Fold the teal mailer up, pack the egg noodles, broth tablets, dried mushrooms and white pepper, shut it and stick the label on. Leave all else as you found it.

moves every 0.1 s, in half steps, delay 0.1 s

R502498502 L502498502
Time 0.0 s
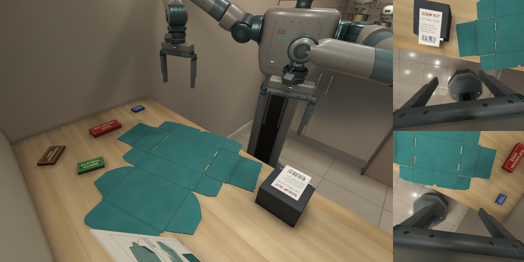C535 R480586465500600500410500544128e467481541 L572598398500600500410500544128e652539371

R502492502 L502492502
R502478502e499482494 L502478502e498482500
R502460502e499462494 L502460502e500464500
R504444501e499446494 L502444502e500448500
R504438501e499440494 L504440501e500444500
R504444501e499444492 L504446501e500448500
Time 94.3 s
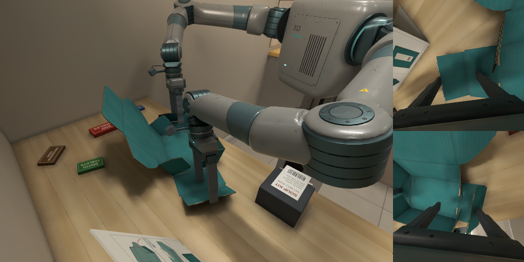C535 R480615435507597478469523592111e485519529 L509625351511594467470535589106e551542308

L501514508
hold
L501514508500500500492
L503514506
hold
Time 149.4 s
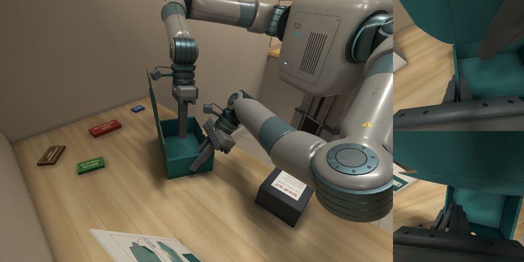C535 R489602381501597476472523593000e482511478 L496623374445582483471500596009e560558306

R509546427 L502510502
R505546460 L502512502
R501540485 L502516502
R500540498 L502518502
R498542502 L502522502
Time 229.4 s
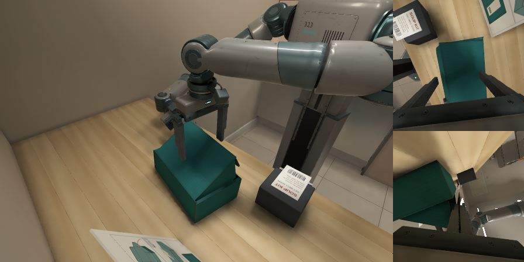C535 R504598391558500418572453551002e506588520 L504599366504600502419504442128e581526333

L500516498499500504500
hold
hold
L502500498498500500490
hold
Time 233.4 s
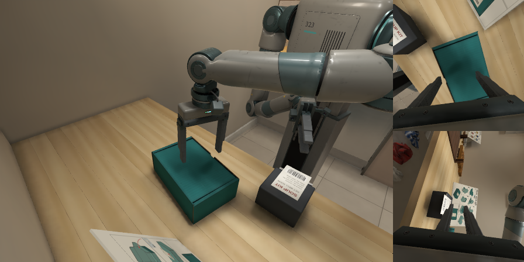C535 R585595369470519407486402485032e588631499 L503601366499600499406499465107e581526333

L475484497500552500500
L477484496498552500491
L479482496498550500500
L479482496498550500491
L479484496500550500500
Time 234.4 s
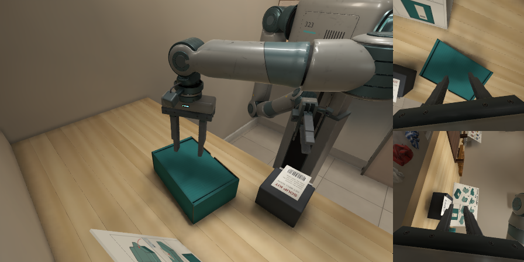C535 R585595369470519407485402484032e588631499 L493596363500600500406500534061e575524340

L478484494498552500500
L477484496498552500490
L477484496498552500500
L477484496500550500491
L478484494500550500500
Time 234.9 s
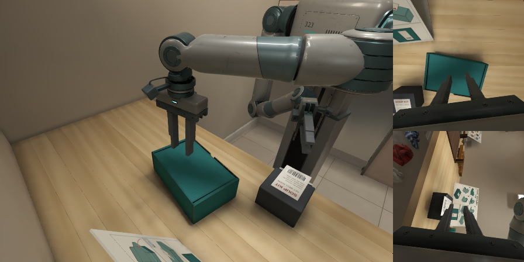C535 R585595368470519407485402484032e589631499 L489593362500600500423500564033e572522344

L481484496500548500500
L487488496500536500500
hold
hold
L500496502498502500491
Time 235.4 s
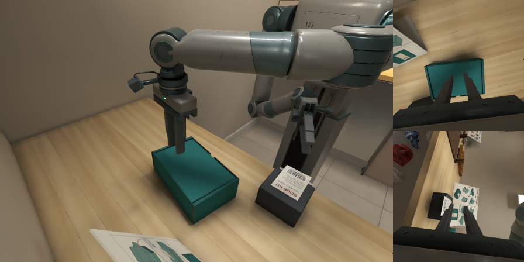C535 R585595369470519407485402484032e589631499 L486591361500600501442500581033e570522347

hold
hold
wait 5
R500500502
L500498502
hold
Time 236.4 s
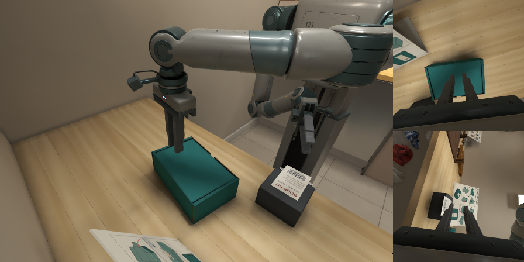C535 R585596369470519407485402484032e588631499 L485591361500600500442500582024e569522347

hold
hold
hold
R495540495
R490578488498498500500
R479598474
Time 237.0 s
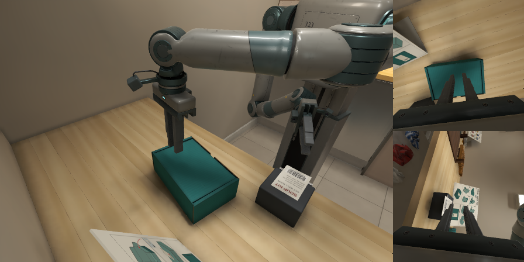C535 R584600368470519407485402485032e588631501 L485591361500600500442500582024e569522347

R473588464
R468560459500498500500
R468532461 L502498502
R477512474
R487502486
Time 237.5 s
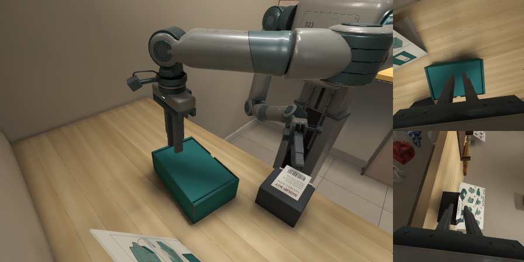C535 R579612360471519406486402485032e583631501 L485591361500600500442500582024e569522347

hold
R500498500500500500496
hold
R502498500500500500472
hold
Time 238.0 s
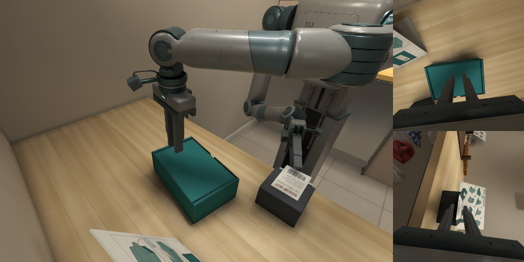C535 R578612360471519406486402485002e583631501 L485591361500600500442500582024e569522347

hold
hold
R502506502
R502494502
R502480502
R505452503
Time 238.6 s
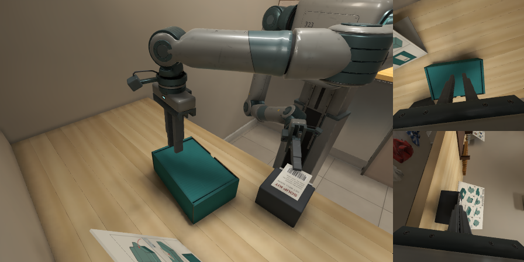C535 R578611360471518406486402485000e582631500 L485591361500600500442500582024e569522347

R505426503
R505408505
R505406505
R503430504e482492457
R503458504
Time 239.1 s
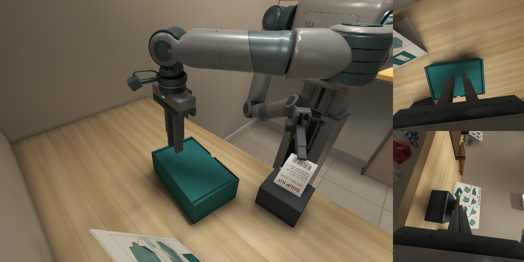C535 R578597360471519406486402485000e580629492 L485591361500600500442500582024e569522347

hold
R502492502
hold
hold
hold
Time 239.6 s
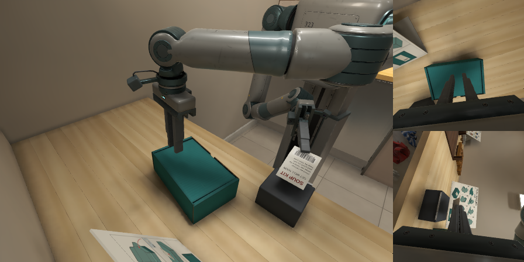C535 R578593360471519406486402485000e579629490 L485591361500600500442500582024e569522347

hold
R457496510500504500500 L499498504
R414492518500506500500 L497498505
R377490526500510500500
R361488529500510500500
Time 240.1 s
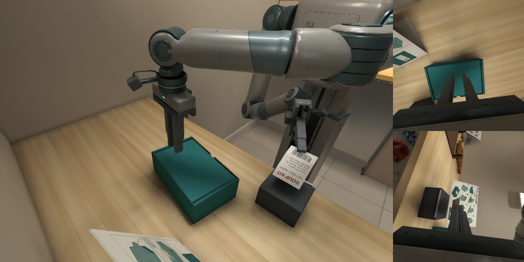C535 R571593362469519407485402485000e573628492 L485591361500600500442500582024e569522348

R357488529500512500500
R357486529500512500500
R359486529500512500500
R359486529500512502500
R357486529500512502500 L502498502
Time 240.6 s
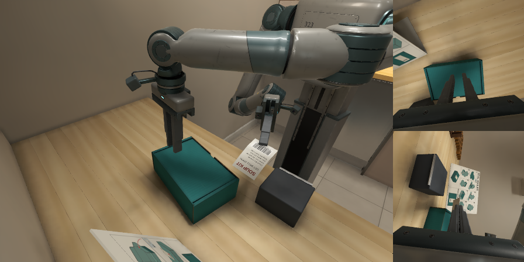C535 R544591367463519409484402486000e555624498 L484591362500600500442500582024e569522348

R357486529500514500500
R357486529498514500500
R361488529500512500500 L502498502
R371494527500512500500
R386502524500510500500
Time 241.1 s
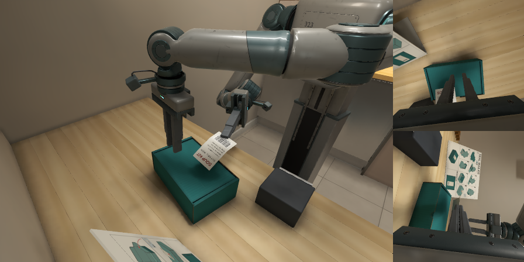C535 R516589372455519413483402487000e540618505 L484591362500600500442500582024e569522348

R422526517
R457546510
R485560505
R496568503
R500572502
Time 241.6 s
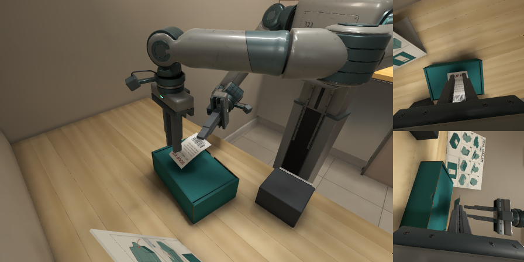C535 R503596375453519414483402488000e539617511 L484591362500600500442500582024e569522348

R502570502 L504504501
R504552501 L507532503
L509566504
L511590506
R502502500 L511596506
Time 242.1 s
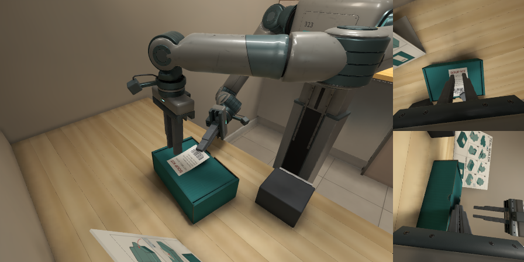C535 R503607375452519414483402488000e544620513 L485597362500600500442500582024e569526348

L509580504
L507558503
L504532501
hold
hold
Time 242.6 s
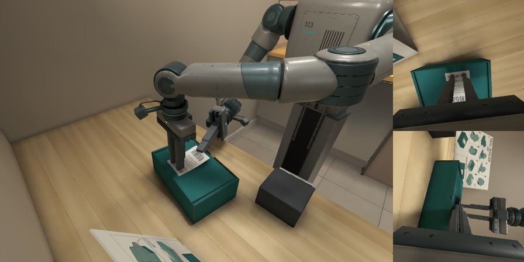C535 R503607375452519414483402488000e544620513 L486610363500600500442500582024e569532348

hold
R502494500
R507488503500500500510
R528484517500500500509
R554488537
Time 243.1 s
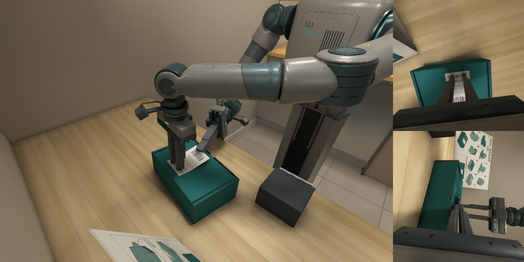C535 R503606375452519414483402488010e543620513 L486610363500600500442500582024e569532348

R575506553505500493500
R573528553510500486500
R544546530510500486500
R514556508 L504504501
R495542493 L516504509
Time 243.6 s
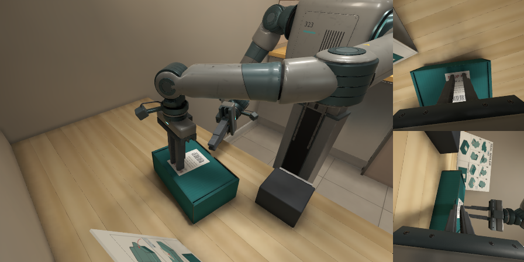C535 R514610383454525415477404484009e550622520 L486610363500600500442500582024e569532348

L530504521
L544504530
L553504535
L554504537
L553504535
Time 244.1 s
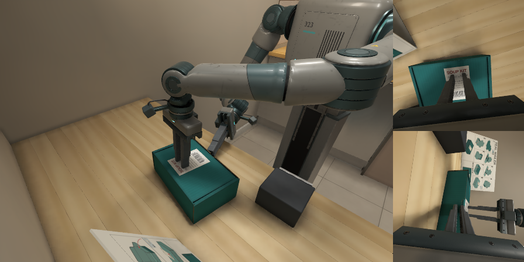C535 R513614382454526415476404483009e550622520 L491610367499600499442500581024e573532342

L552504537
L551504535
L551504535
L549504533
L537502523
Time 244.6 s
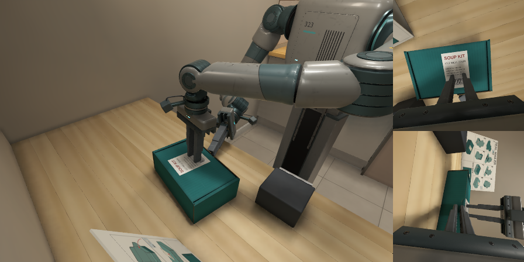C535 R513614382454526415476404483008e550622520 L500610373499600499442500581024e578532337

L525502514
hold
hold
hold
hold
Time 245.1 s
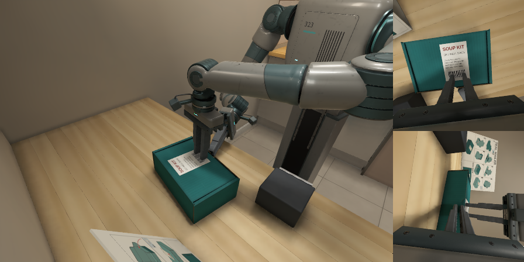C535 R513614382454526415476404483008e550622520 L504610375499600500442500581024e579532336

L498468498502500500507
R502498502500500500506 L493436495500500500526
R513492516498494500500 L481404487500500500500
R523484534496486501511 L472394481500500500519
R521480547492476501500 L467392476
R512478553490466500512 L465400476
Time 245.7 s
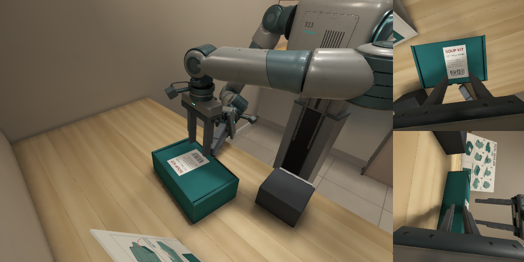C535 R515613384457526413477404483026e547620526 L501598373500600500442500582069e577524337

R501480551488462500500 L474426482
R498478551487458498511 L486458488
R496478552487458498500
R496478554487458498512
R496478554488458500500
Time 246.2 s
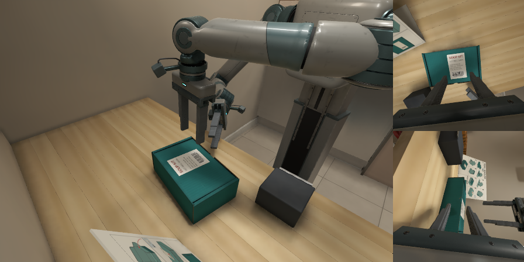C535 R515609394481518404480403486060e529602545 L497587371500600500442500581069e576519339

R494478552488460500500
R493484540492470500500
R497490525
L504498499
hold
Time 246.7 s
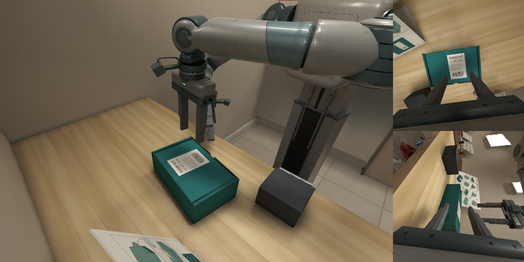C535 R513607402501512401483402488060e517585553 L496586371500600500442500582069e576519339

hold
hold
hold
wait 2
R504496497 L504498497
hold
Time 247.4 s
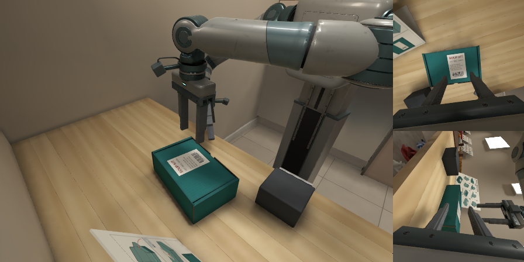C535 R514606402502512401483402488060e516585553 L497586371500600500442500582069e576519339

hold
R504498499
hold
hold
hold
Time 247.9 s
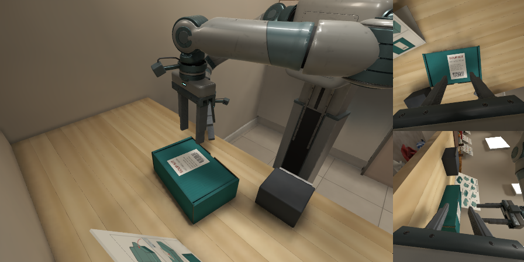C535 R514606402502512401483402488060e516585553 L496586370500600500442500581069e576519339

hold
hold
hold
hold
hold
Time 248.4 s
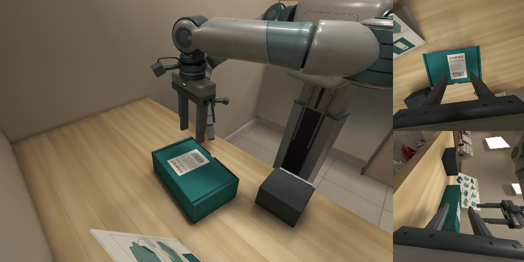C535 R514606402502512401483402488060e516585553 L497586370500600500442500581069e576519339

done
